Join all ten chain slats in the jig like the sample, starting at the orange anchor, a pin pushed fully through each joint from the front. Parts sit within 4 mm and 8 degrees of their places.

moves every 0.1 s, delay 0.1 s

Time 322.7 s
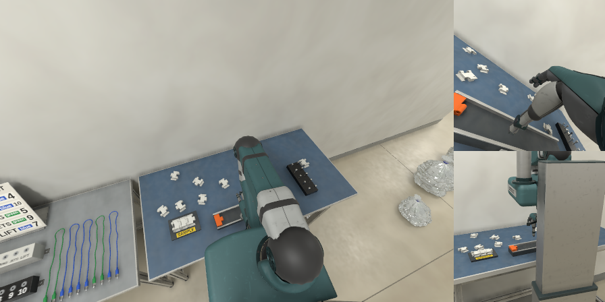C552 R513727335487588545484453587096t515488623i521606624m504606625e515631349

hold
Rm500498500
Ri498500500m500481499
Ri496500500m500456485
Ri495500500m501445462
Rm502460457
Ri498500500m502483470
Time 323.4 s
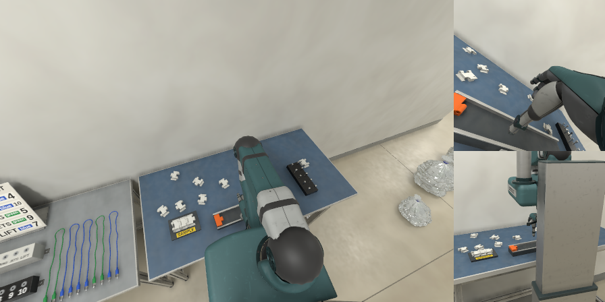C552 R513727335487588545484453587073t515488623i516604624m505547591e515631349

hold
Rm500499494
Rt500501500i500499500m500500495
R496504507501499500500t500512501i500489501
R489511517502497501500t500513501i500487501
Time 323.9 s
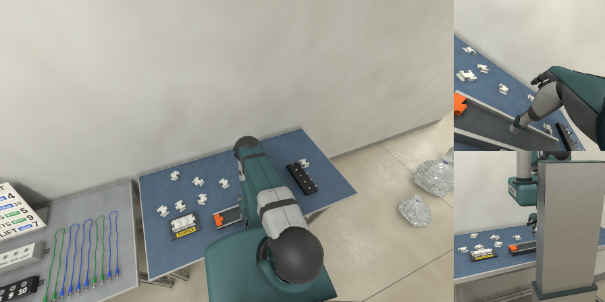C552 R513728336487588545484453587066t515492624i516601625m506543575e514631349

R479518530502496502500t500514501i500485501
R470523539503494502500t500513500i500486500
R463523544503493502500t500513500i500488500
R459521545502493503500m500500499
R455517544501493503500m499500500
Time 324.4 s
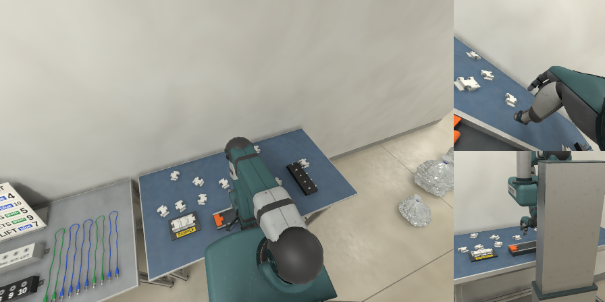C552 R496739357478585548477448582034t515512624i516580625m506544574e505630346

R451514541501492502500t500507500i500492500m500500499
R447511538500492502500t501515498i501483498m500500497
R444508534499492502500t500499500i500502500m501500500
R442506528498492501500
R439504523497491500500i499510501m500500502
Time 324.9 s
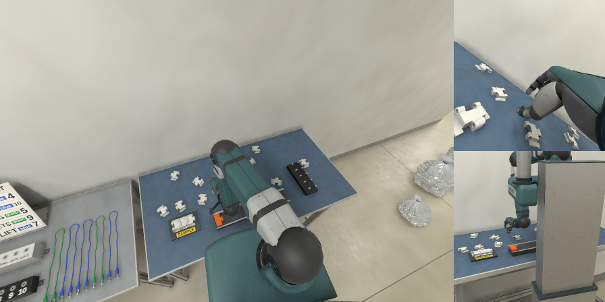C552 R471745375469584545468447579024t516520624i516573625m506543573e495628342

R436503516495491499500
R434502509494491499500
R433502500493490498500
R434502491491490496500
R437503481490490494500
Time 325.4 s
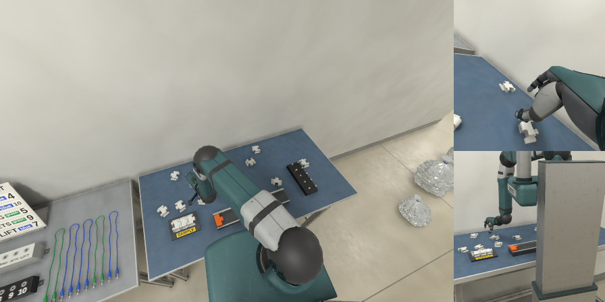C552 R434747379465590528452458577032t515514624i515579626m506543574e479626332

R441505471489490493500
R448508461488489491500
R456509454487490489500
R466510451487491488500
R477510452489492489500
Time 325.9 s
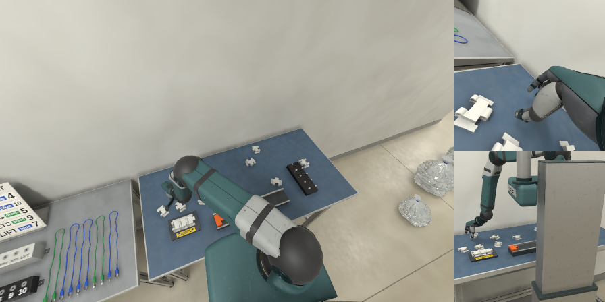C552 R409752359479598502433485573032t515514624i515579626m506543574e466623320

R486509459491494490500
R492506469493496492500
R496504481496497495500
hold
R500500498
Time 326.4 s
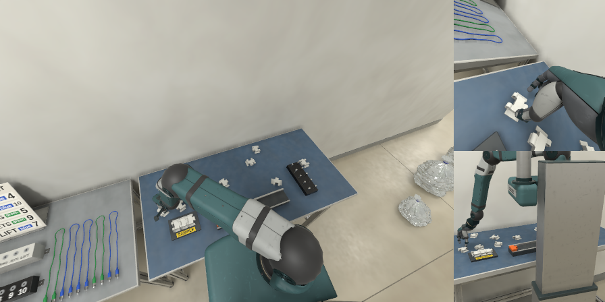C552 R406755345491599491427500568032t515514624i515579626m506543574e462622314

hold
hold
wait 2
R499507499501498499500
R498515498502496499500
R499518498501497499500
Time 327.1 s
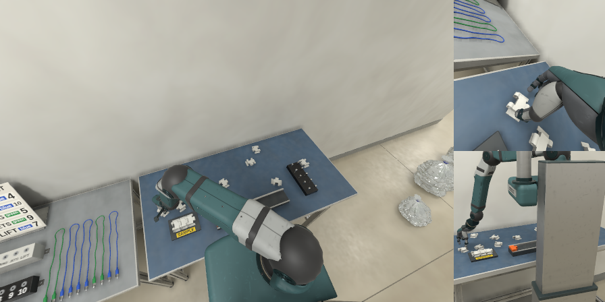C552 R405757344492599491426500567032t515514624i515579626m506543574e462623314

R499515499
R500511500
R501508500
R501504500
R500502500
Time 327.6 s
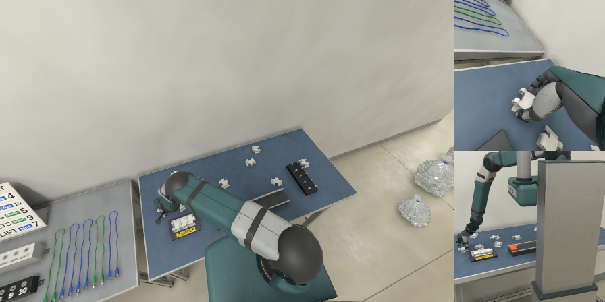C552 R405764344493599492425500566032t515514624i515579626m506543574e462631313

hold
hold
R500498500
R500496500
hold
hold
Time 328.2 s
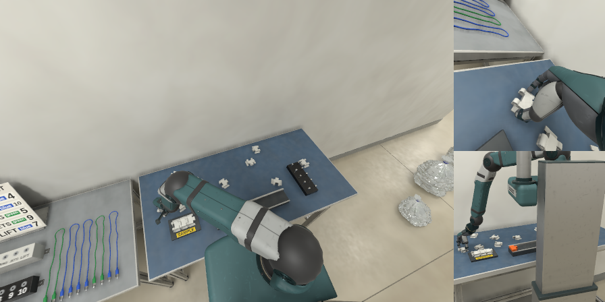C552 R405763344493599492425500566032t515514624i515579626m506543574e462630313

hold
Rt500506500i500495500
hold
Rt500506500i500494500
Rt500504500i500494500
Rt500499500i500494500
Rt500502499i500497499m500500499
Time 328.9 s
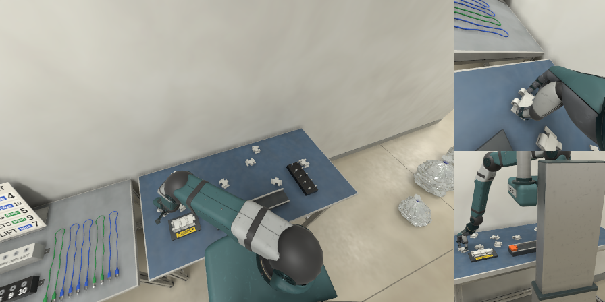C552 R405763344493599492425500566024t515519625i515574626m506543574e462630313

R501501500m500500498
R501502500m500500497
R500502500t500503500
R500502500
hold
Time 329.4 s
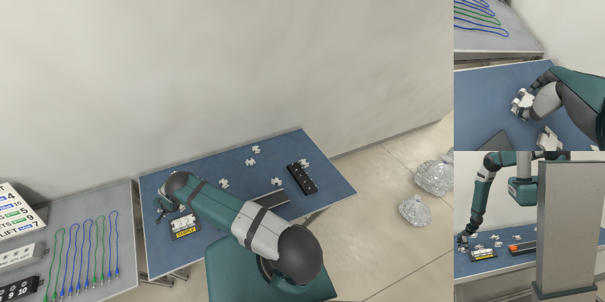C552 R405763344493599492425500566024t515519624i515573625m506543571e462631313

hold
R501492500t500506499i501495499m500500499
R503482500t500509499i501492499m500500497
R513468499501500500500
R527460497501501500500t501509499i501491499m500500497
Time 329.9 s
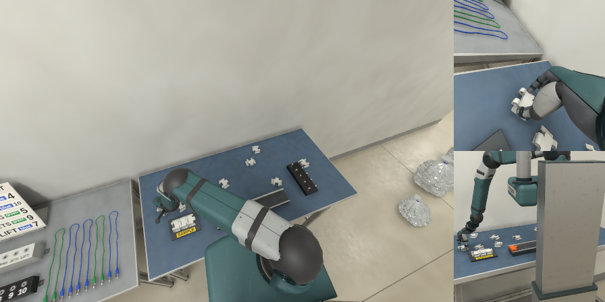C552 R407756344493599493425500566023t515520624i515573625m506543569e462622314

R544461495502502500500m500500497
R558469493502503500500m500500497
R565479492501505499500m500500497
R568486491501506499500
R569491492502507499500
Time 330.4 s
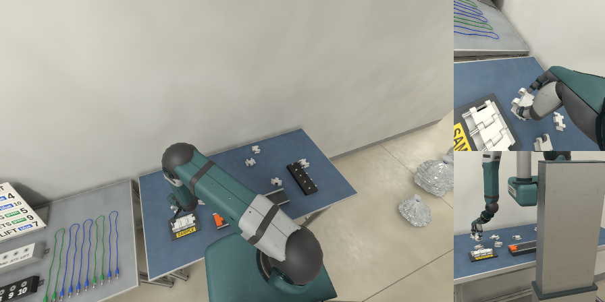C552 R436741340492600496430497571023t515520624i515572625m506544564e468602320

R570495492502508499500m500501499
R571499492501509499500
R570502492502511499500
R570505493502512499500
R569508493502513499500
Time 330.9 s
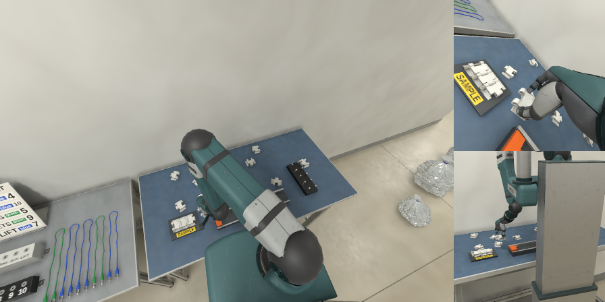C552 R473741336493600501443495582023t515520624i515572625m506545563e480605333

R564512493502514499500
R556515493502513499500
R540517496501510498500
R526517498501506498500
R513511499501503499500
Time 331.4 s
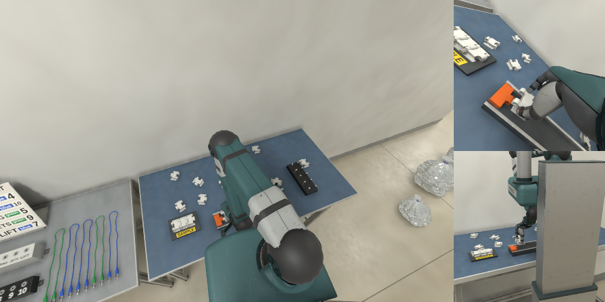C552 R497748332495600505460494591023t515520624i515572625m506545563e496620344

R505504500
hold
hold
hold
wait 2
R499507501500501501500
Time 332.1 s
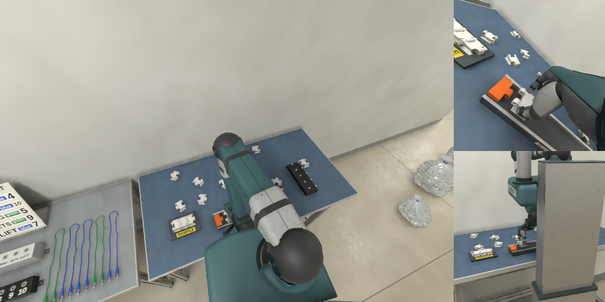C552 R498749333495600505461493592023t515520624i515572625m506545563e497622344

R499513501
R499512502
R499507503
R499505502
R500504500
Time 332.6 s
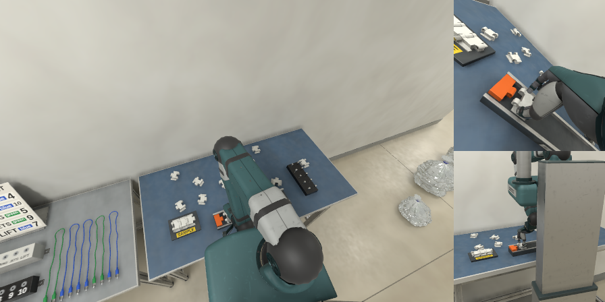C552 R498754334494600505462493592023t515520624i515572625m506545563e497626344

R499504500496500499500
R498503500493500498500
R495501499495500499500
R493500498498500501500
R492500497499500502500
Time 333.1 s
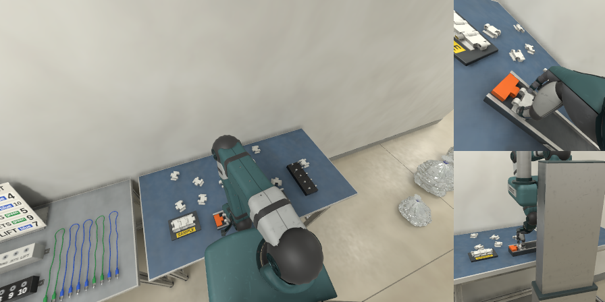C552 R496756333495600499462499592023t515520624i515572625m506545563e495624343

R492500497499500502500
R494499498
R497499499499500501500
R499500499
hold
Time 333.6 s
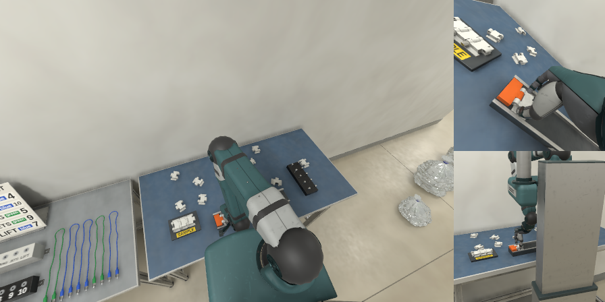C552 R493756332493600497462500593023t515520624i515572625m506545563e493624342

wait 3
R500500500t500505499i500496499
Rt500499500i500499500
Rt500498500i500502500
R500498500t500496500i500504500
R500491500t500494500i500507500m500499503
R498482502500501501500t500496500i500508500m500500506
R490474510499505505500i500504500m500499507
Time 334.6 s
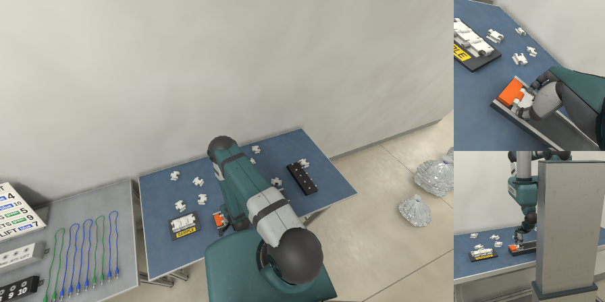C552 R493753332493600497462500593031t515515624i515578625m506544565e493620342

R479471521499509509500i500501500m500500506
R466477533498511512500i500499500m500500505
R457488540497512514500
R454500543497512514500m500500502
R456509542497511514500
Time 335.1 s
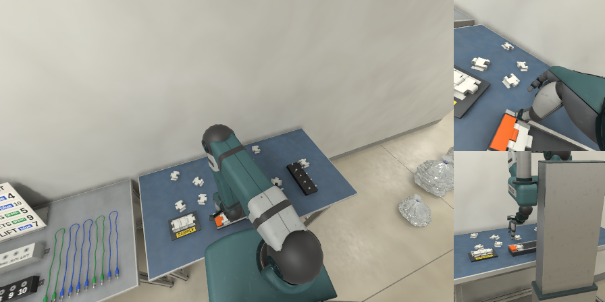C552 R476743347473596496479498598033t515514624i515580625m506544573e489608339

R463518536498511513500
R472524527498509511500
R484526517498507508500
R494523508499505505500
R499514502
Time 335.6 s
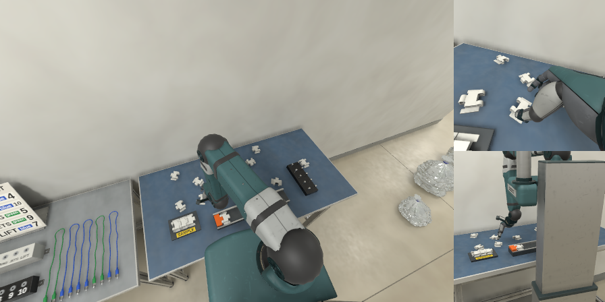C552 R460753362455589498496500600033t515514624i515580625m506544574e486621338

R501505500
hold
hold
hold
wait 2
R500508501
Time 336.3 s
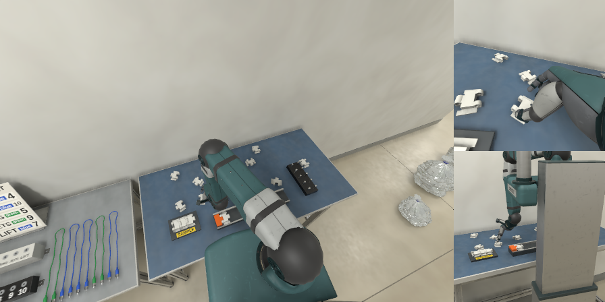C552 R460756362454589499497500600033t515514624i515580625m506544574e486622338

R500516501
R501518500
R501515500
R500509500
hold
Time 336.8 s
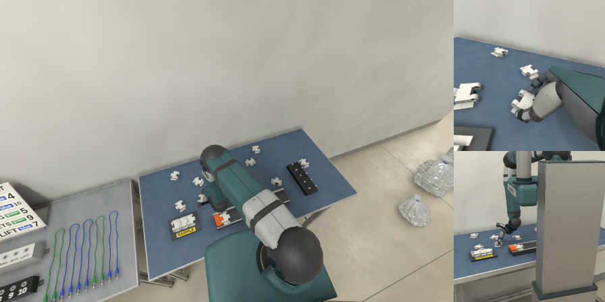C552 R460763362454589499497500600033t515514624i515580625m506544574e486630337

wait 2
Rt500505500i500495500
hold
Rt500505500i500495500
Rt500504500i500495500
Rt500504500i500495500
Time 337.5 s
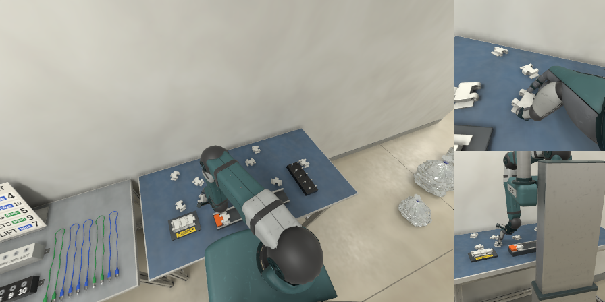C552 R460763362454589499497500600025t515519624i515574626m506544574e486630337

Rt500499500i500499500
Rt500502499i500498499m500500499
Rm500500498
R500501500t500504500i500496500m500500497
R500502500
R501502500
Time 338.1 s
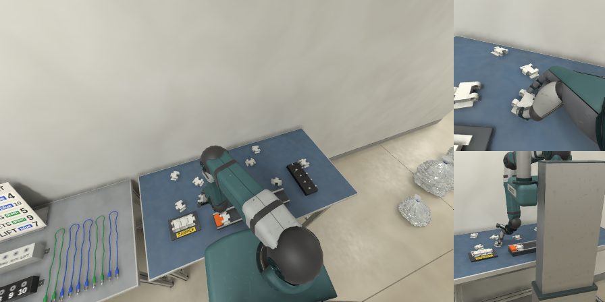C552 R460763362454589499497500600024t515519624i515573626m506544571e486630337

Rm500500499
R500503500
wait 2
R499501501501493493500t500507499i501493499m500500499
R497500501502485485500t500509498i501491498m500500497
R496500501503480481500t499510498i501490498
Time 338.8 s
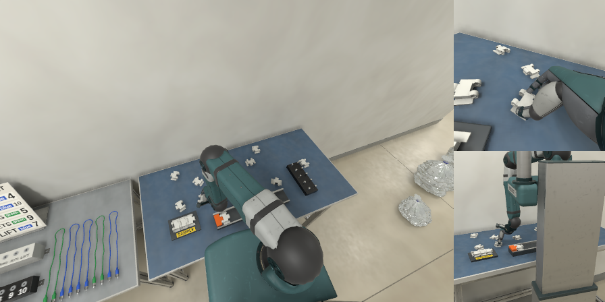C552 R460763363463593496487499599023t517520624i515572626m506544569e486628337

R497500500504478481500t498511498i501490498m500500497
R497500499505477482500m500500497
R496500499507476484500
R496500499508476485500m500500497
R497500498509476486500
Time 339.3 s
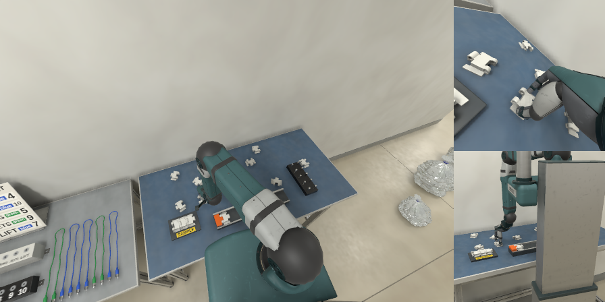C552 R460763362496600498447500585023t515520624i515572625m506544565e484623336

R497500497510476487500
R498500497511477488500m500501499
R498499498509482491500
R499495498506488494500
R502481498
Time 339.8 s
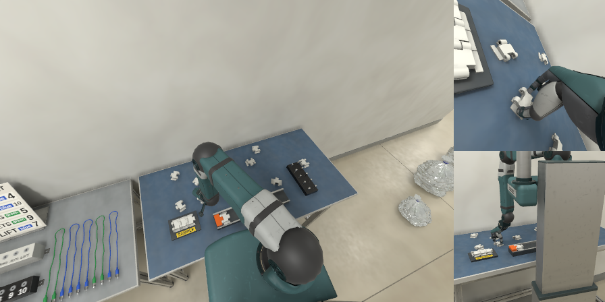C552 R459762362513598516421500561023t514520624i515572625m506545563e481622335

R506467497501500500500
R520458490500505502500
R535456481499508503500
R549465475499511503500
R558478471499513503500
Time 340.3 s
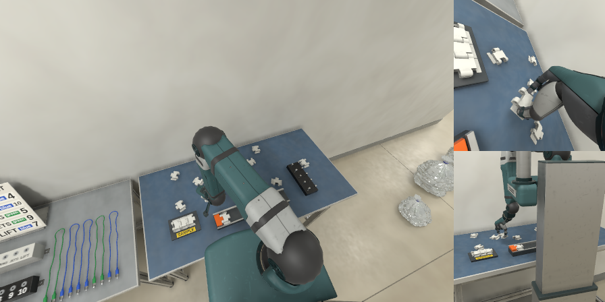C552 R472743355511598515426497568023t514520624i515572625m506545563e486603337

R562491469499515504500
R562500469499517504500
R557510471499517503500
R550517475500516503500
R536520483500512502500
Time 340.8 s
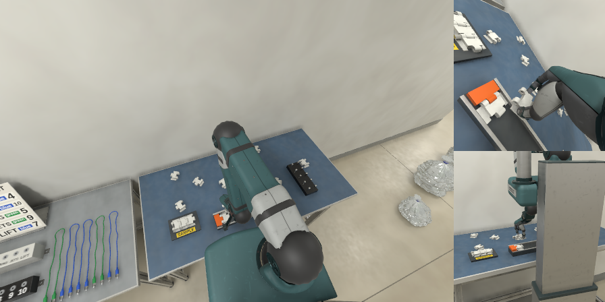C552 R501744339508599512449494586023t514520624i515572625m506545563e501613346

R522520490500508501500
R510513496
R503505499500501500500t502510499
R501500500
hold
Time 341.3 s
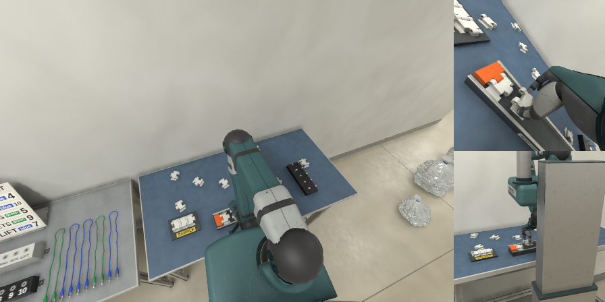C552 R507749336507599511455493589023t515520624i515572625m506545563e506621348

hold
hold
hold
R500507501500501501500
R499514501499502502500
R499513502
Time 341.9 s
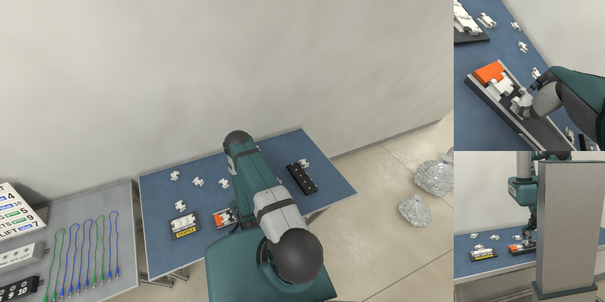C552 R507752336506599510457493590023t515520625i515572625m506545563e506624347

R499507503
R499504502
R500504500
R499504500497500499500
R498503500493500498500
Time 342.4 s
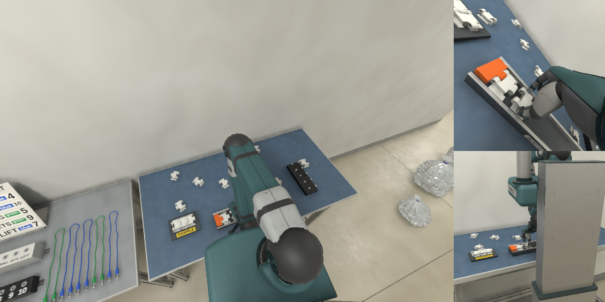C552 R506755337507599508457495590023t515520625i515572625m506545563e505626347

R496501499494500499500
R493500498497500501500
R492500497499500502500
R492500497500500502500
R494500498500500502500
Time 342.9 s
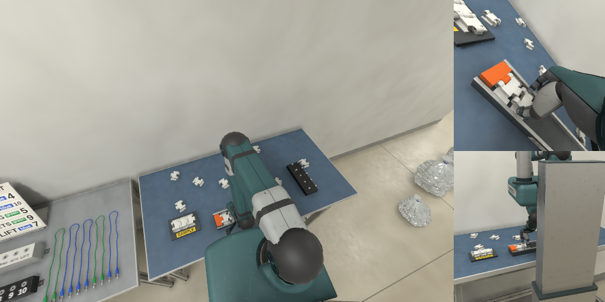C552 R503756336505600503457500590023t515520625i515572625m506545563e502623346

R496500499
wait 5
Rt500505499i500495499
Rt499500500i500499500
Rt500498500i500502500
R500499500t500496500i500504500
R500490501t500491500i500511500m500499503
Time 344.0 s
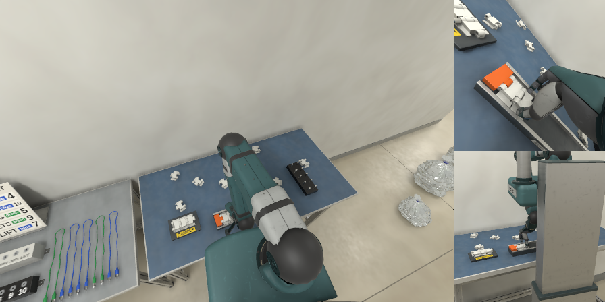C552 R502756335504600502457500590026t515518625i515573625m506545563e501623346

R501480505500503501500i500513500m500499506
R508475521499512504500i500512500m500500506
R516476539499520508500t500499500i500503500m500500506
R523481555500524509500t501500500i500498500m500500506
R526487563500524509500
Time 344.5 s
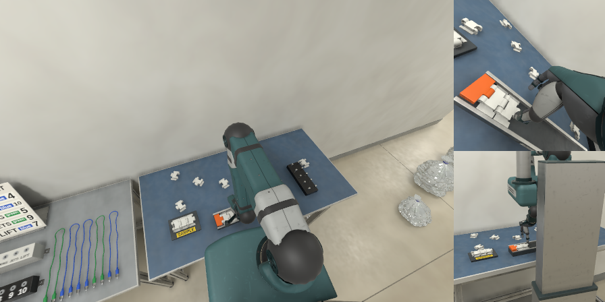C552 R505746344499600501471498596040t514510625i515586625m506544570e508612348

R527492566500523508500
R528495566501521508500
R528497566501519508500
R528500566501518508500
R528502565502517508500
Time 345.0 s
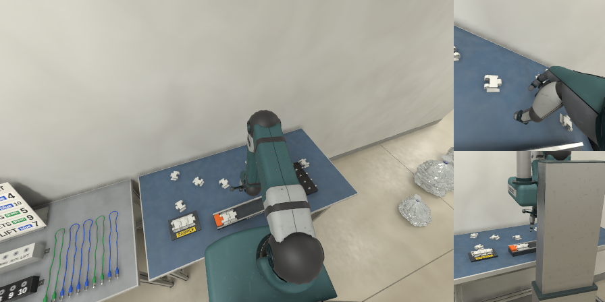C552 R519742382483598506516497599039t515510625i515584625m506544574e528604351

R528505565503516508500
R528508565503515508500
R528512563502515508500
R525517556502514508500
R521521547503512508500
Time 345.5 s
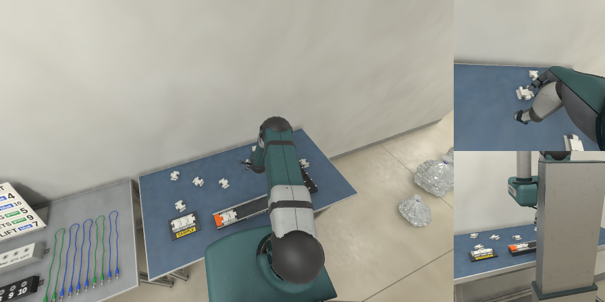C552 R532746416471594516544499590039t515510625i515584625m506544574e537617352

R515522531503509506500
R509521517503506504500
R504514506502503502500
hold
hold
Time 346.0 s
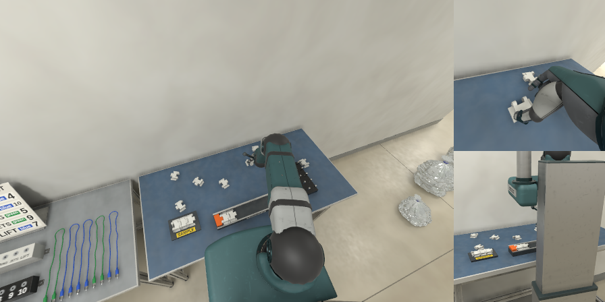C552 R537755429465591522555500584039t515510625i515584625m506544574e539631351

hold
hold
hold
hold
R502508497
R503516495
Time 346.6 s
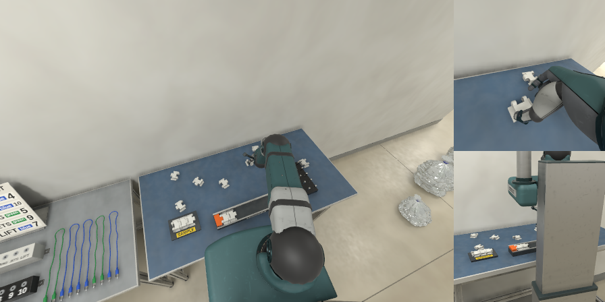C552 R537757428465591523555500584039t515510625i515584625m506544574e539632351

R501518496
R498515497
R493508497501500501500
R490503496501500502500
R488501496501500502500
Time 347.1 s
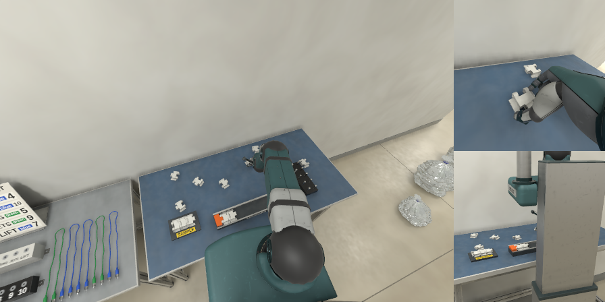C552 R535763426464590523555500584039t515510625i515584625m506544574e538638349

R487500496501500502500
R487500496501500502500
R488500496502500502500
R492500497
hold
